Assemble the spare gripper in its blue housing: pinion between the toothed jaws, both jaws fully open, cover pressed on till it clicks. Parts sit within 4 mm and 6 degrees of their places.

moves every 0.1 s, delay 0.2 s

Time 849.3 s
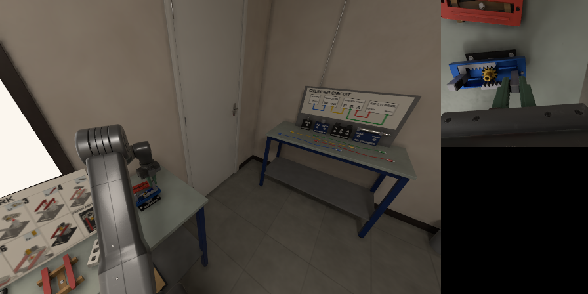C529 R405656412500600500565500576015e426549336

R500500499
R500502498
R500504498
R500504498
R500505499
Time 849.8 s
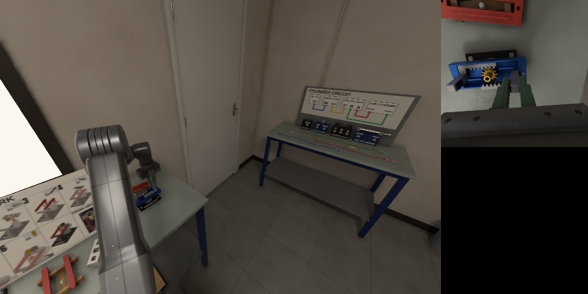C529 R405656412500600500565500576015e426549336

R500505499
R500505499
R500504499
R500503499
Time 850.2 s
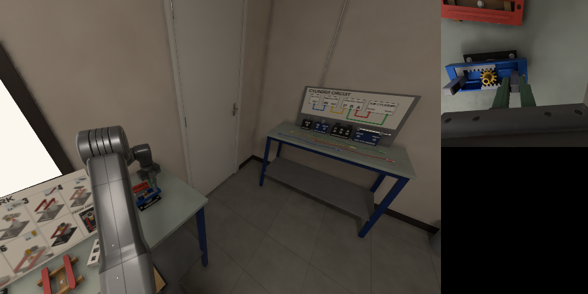C529 R405659412500600500565500576015e425550337

hold
hold
R500500499500500500525
hold
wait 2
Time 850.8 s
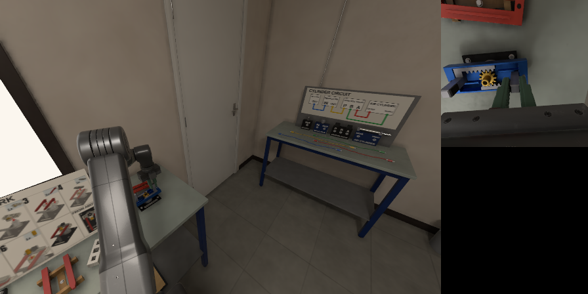C529 R405660412500600500565500576015e425551337

hold
hold
R499495499500499500500
R497488500500496500500
R491476502500489500540
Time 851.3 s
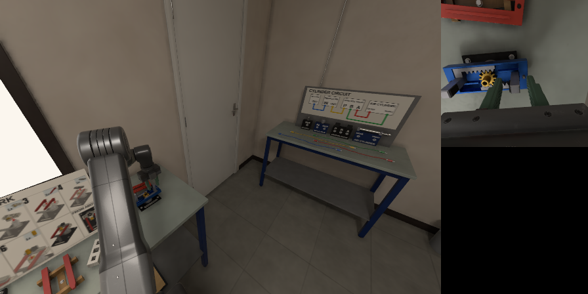C529 R405660412500600500565500576040e425551337

R484463505500480500540
R477460507500472500540
R473467508500467500540
R471483509500464500534
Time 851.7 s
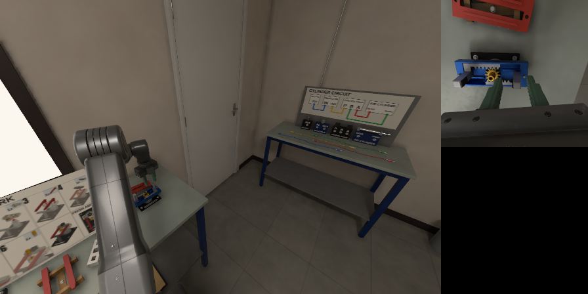C529 R400649414500600500547500588040e424549335

R471500509500464500500
R471517509500464500500
R471533509500464500500
R472543509500465501500
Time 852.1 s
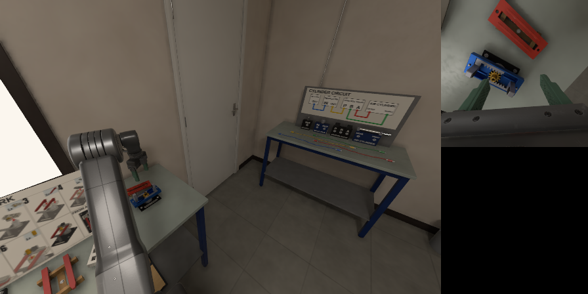C529 R389643418500600500503500600084e419553336

R473547509501467501500
R478540507501472501500
R485529503501481500500
R492515502501490500500
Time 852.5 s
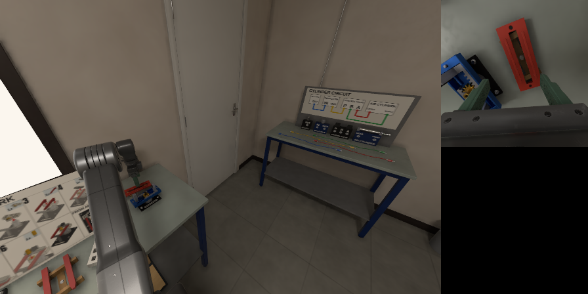C529 R377660422500600500453501588084e411567342

R497505500500496500500
hold
hold
R500505499
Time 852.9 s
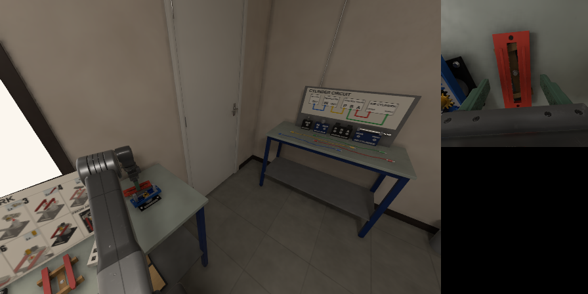C529 R372669423501600500437500578084e407575345

R500512500
R500515500500499500500
R500513500
R500507499
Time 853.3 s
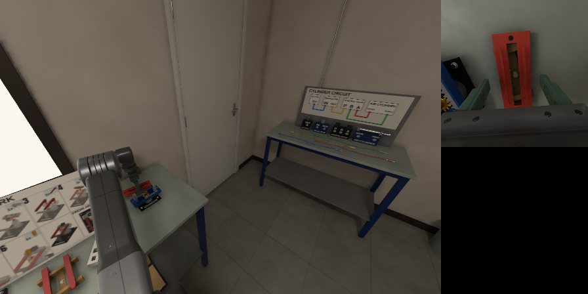C529 R372671423501600500437501578084e407576345

hold
hold
R500499499500500500460
R500499499500500500460
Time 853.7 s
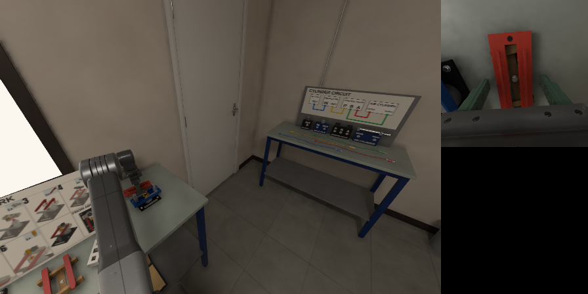C529 R372675424500600500436500577084e406578346

R500499499500500500460
hold
R501499499501500500460
R501499499501500501490
R501500499500500500490
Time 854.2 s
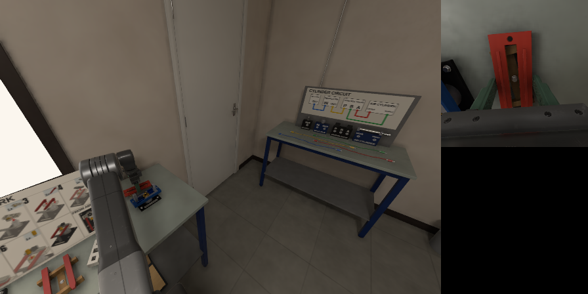C529 R372675424500600500436501577057e406578346

R500500499500500500490
hold
hold
hold
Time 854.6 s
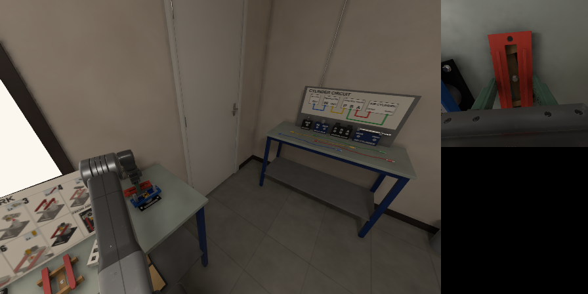C529 R372675424500600500436500577057e406578346

hold
R500492499
R501483498
R506466494500499500500
R514454488500497500500
R526450477500495500500
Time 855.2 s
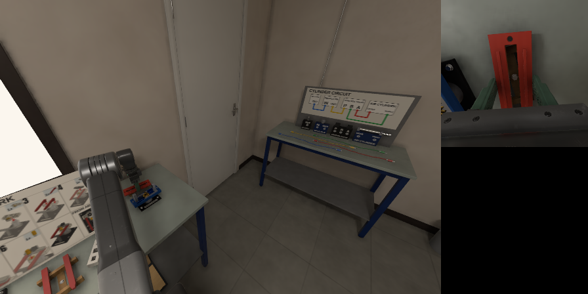C529 R372672423500600500436500577057e407576345

R537455467500493500500
R542469462500491500500
R541486462499491499500
R531502471499494499500
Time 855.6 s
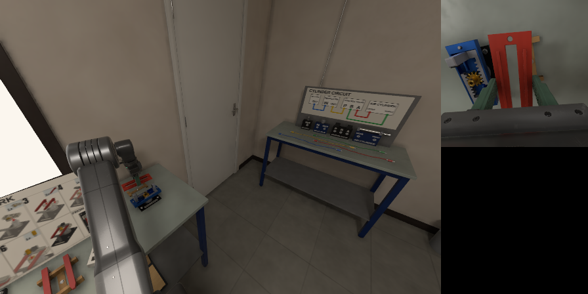C529 R382653415500600501431499572057e415556336

R520509482500496500500
R509508491
hold
hold
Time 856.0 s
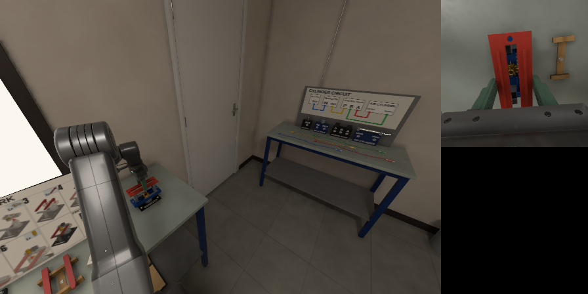C529 R396652403500600500424500565057e423544329

hold
R500500500
R500502500
R500506500
R501509499
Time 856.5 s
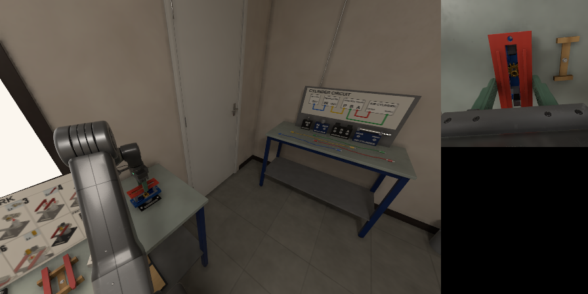C529 R396653402500600500424500565057e423544329

R501512499
R500513499
R500513499
R500512499
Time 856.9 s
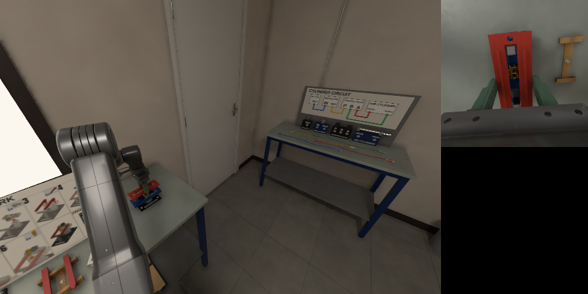C529 R396657403500600500424500565057e422546331

R500511499
R500509499
R500508499
R501507499
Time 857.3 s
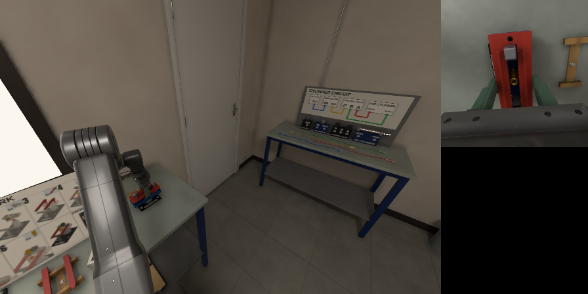C529 R396662403500600500424500565057e421548332

R501508499
R500508499
R500511499
R500513499
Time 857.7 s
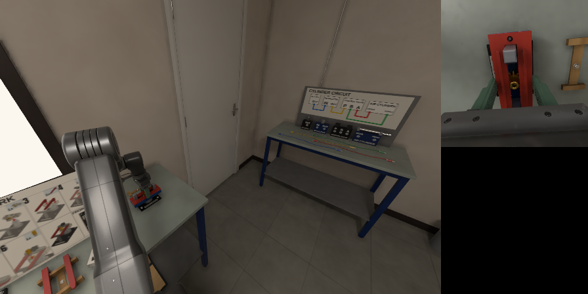C529 R396665403500600500424500565057e420550334

hold
hold
R500506499500500500500
R500501499
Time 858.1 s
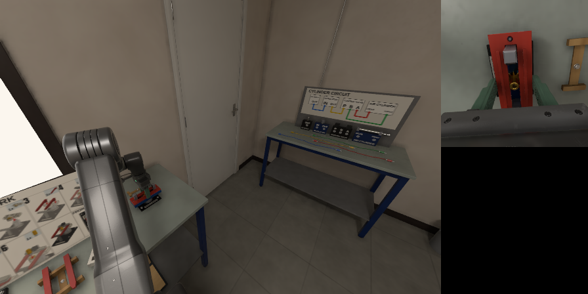C529 R396665403500600500424500565057e419550334

R500498499
R500496499
hold
hold
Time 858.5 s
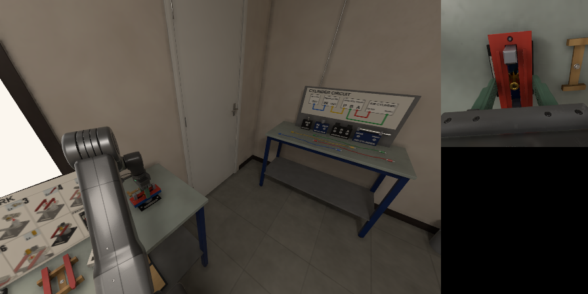C529 R396665402500600500424500565057e420549333

R500497500
R500498500500500500527
R500499500
hold
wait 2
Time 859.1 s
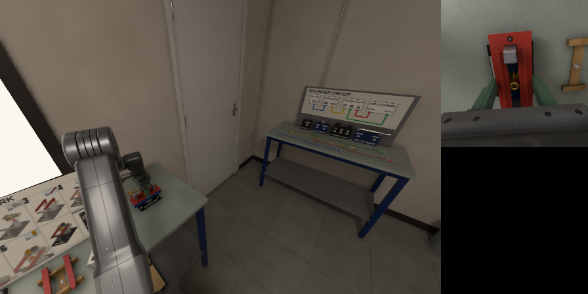C529 R396665403500600500424500565057e420549333

hold
R501498498
R501492498
R500483499
R500469499
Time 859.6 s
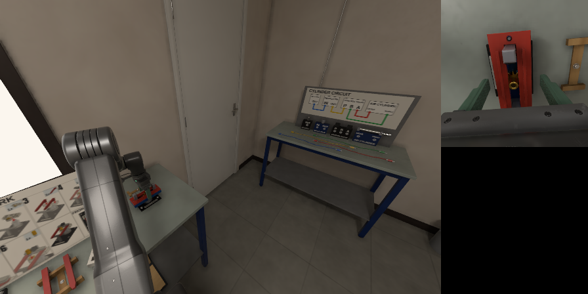C529 R396665403500600500424500565084e420549333

R500458499
R500452499
R500454499
R500464499
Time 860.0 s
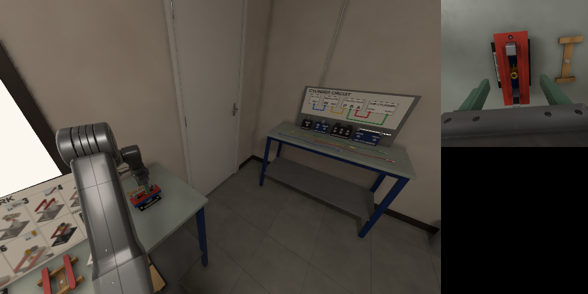C529 R396653403500600500424500565084e423544329

R500477499
R500489499
hold
hold
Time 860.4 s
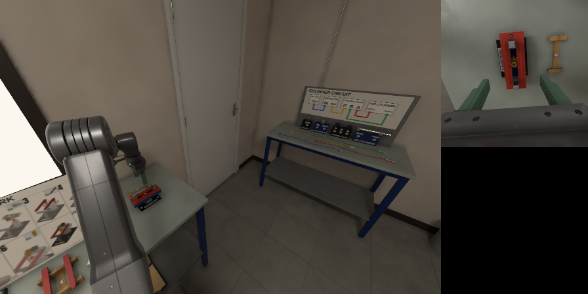C529 R396638403500600500424500565084e425539324

hold
hold
hold
hold
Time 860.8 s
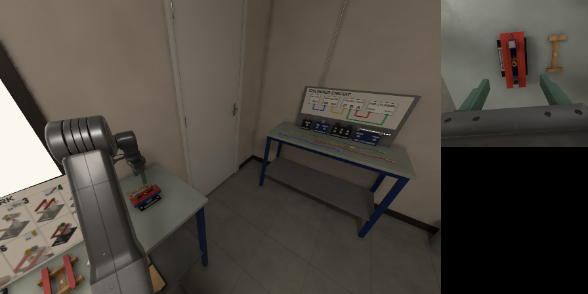C529 R396637403500600500424500565084e426539324

hold
hold
hold
hold
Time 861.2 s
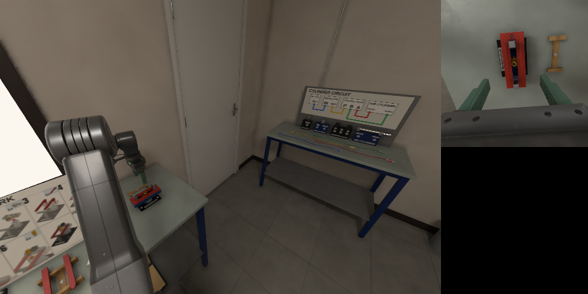C529 R396637403500600500424500565084e426539324

done
